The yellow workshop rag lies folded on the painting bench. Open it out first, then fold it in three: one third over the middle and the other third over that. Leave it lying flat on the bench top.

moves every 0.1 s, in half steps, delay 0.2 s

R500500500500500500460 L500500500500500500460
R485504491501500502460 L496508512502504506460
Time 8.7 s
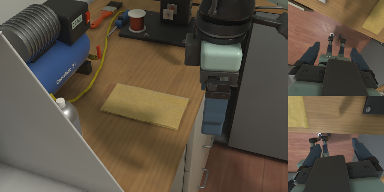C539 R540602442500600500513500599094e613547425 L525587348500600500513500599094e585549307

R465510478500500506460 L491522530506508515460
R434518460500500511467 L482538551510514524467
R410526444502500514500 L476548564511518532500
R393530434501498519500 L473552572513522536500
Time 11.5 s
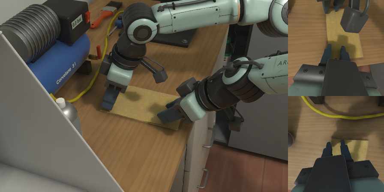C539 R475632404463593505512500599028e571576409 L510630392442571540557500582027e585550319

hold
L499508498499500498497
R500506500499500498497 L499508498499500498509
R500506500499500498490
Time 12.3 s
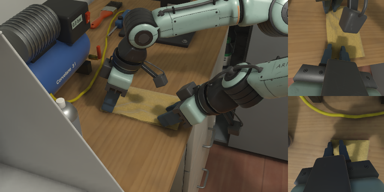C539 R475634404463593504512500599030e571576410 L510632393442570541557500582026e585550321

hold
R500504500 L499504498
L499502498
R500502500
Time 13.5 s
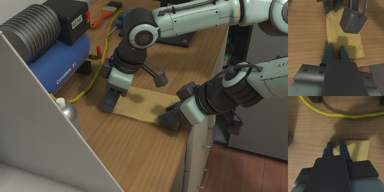C539 R475634405463593505512500599024e571576410 L510632393442570540557500582021e585550321

R502502504500500500508 L502502504500500500500
R500502506500500500497 L502502506500500500497
hold
R500500504 L502500504500500500497
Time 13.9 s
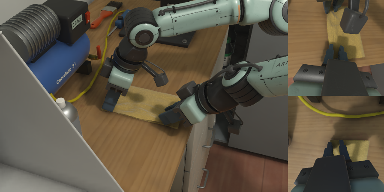C539 R475634405463593505512500599022e572576410 L510632393442570540557500582015e585550321

R500490504500500500497 L502490504
R500478506 L502480506500500500497
R500470506500500500497 L500472506
R502470504 L502472504499500498497
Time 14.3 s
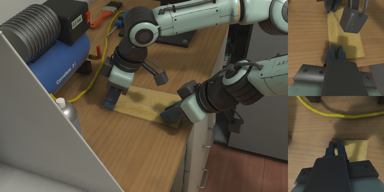C539 R475633406463593505512500599014e572576410 L511632394442571540557500582008e585550321

R501480502500500500497
L501490502
R500498500500500500497
hold
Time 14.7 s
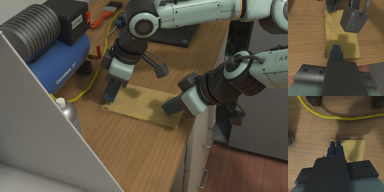C539 R476629407463593505512500599006e572575410 L511628394442571540557500582000e585550319

R500500500 L500500500
hold
R500500500500500500535 L500500500500500500535
hold
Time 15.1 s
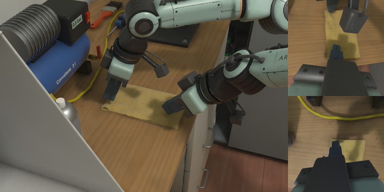C539 R476629407463593505512500599000e572575410 L511627395442571540557500582000e585550319

hold
hold
R500506500 L499506498
R503516501 L498516494501502502500
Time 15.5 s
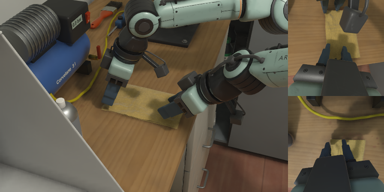C539 R476629407463593505512500599035e572575410 L511627395442571540557500582035e585550319

R503526501500502500500 L500526494
R501530502 L500530496500502500500
R500524500 L501524497
R500516500
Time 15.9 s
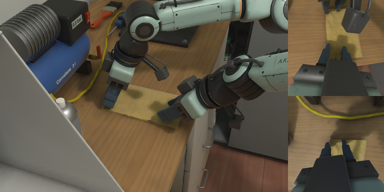C539 R476631407463593505512500599035e572575411 L511630394442571541558500582035e585550320

hold
hold
L500502500
hold
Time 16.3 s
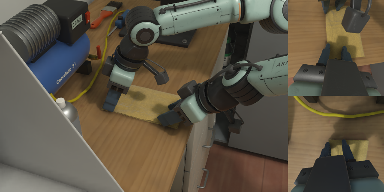C539 R476634407463593505513500599035e572575411 L511632394442571541558500582035e585550321

R500502500500500500497 L500502500500500500497
R501502502
L501502502500500500497
R502502504500500500509 L502502504
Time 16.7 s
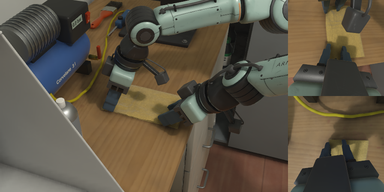C539 R476634407463593505513500599035e572575411 L511632394442571541558500582032e585550321

L502502506500500500497
R500502506
R500502504500500500497 L500502504500500500497
R500502506500500500509 L500502504
